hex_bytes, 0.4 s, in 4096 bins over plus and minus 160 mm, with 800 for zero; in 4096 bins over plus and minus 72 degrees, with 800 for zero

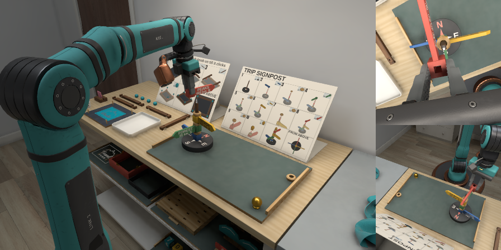R -5 366 976, 12 99 7, 55 0 -84, 26. Camera 624, -1 47 88, 100 3 0

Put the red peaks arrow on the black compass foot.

8DC8A0861800800800E03
